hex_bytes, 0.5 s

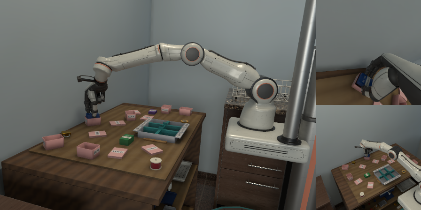R -333 385 1292, 0 100 0, -51 0 86, 37, tips 21 37 176, 34 95 178, 9 95 177, -14 59 84, -30 58 76. Base. Camera 459, 1 25 97, 100 -4 0

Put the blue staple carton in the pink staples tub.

7FC7FE816800800800D5F8067ED80580080080080280D809800800800800800800800800800
